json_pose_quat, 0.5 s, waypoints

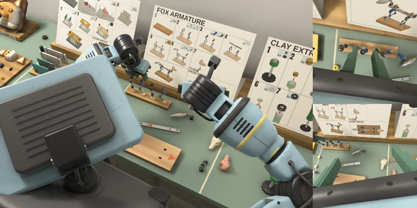R 565 -96 319, 67 21 -71, 30 -95 0, 110. L 695 215 130, 33 -3 -94, -5 -100 1, 30. Base. Camera -40 -293 991, 56 34 -76, 49 -87 -3
{"right": {"position": [0.565, -0.096, 0.319], "rotation": [0.058, -0.913, -0.143, -0.379], "gripper": 0.110}, "left": {"position": [0.695, 0.215, 0.130], "rotation": [0.009, 0.985, -0.025, 0.170], "gripper": 0.030}, "base": [0.000, 0.000, 0.000]}

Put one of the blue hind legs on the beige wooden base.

{"right": {"rotation": [0.059, -0.912, -0.143, -0.379]}, "left": {"position": [0.695, 0.219, 0.107], "rotation": [0.013, 0.985, -0.028, 0.172]}, "base": [0.001, 0.000, 0.000]}
